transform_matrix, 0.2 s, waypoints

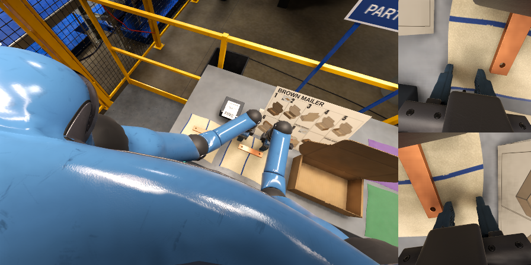R 497 -193 20, 0 0 -100, 100 1 0, 40. L 499 -57 21, -1 0 -100, -100 -1 1, 40. Base. Camera 84 24 868, 36 17 -92, 42 -91 0
right matrix: -0.012 1.000 -0.005 0.497 1.000 0.012 -0.004 -0.193 -0.004 -0.005 -1.000 0.020; gripper: 0.040
left matrix: 0.008 -1.000 -0.005 0.499 -1.000 -0.008 0.002 -0.057 -0.002 0.005 -1.000 0.021; gripper: 0.040
base: 0.000 0.000 0.000

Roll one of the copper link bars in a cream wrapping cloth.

right matrix: -0.012 1.000 -0.003 0.498 1.000 0.012 -0.005 -0.193 -0.005 -0.003 -1.000 0.018
left matrix: 0.008 -1.000 -0.003 0.500 -1.000 -0.008 -0.001 -0.059 0.001 0.003 -1.000 0.018
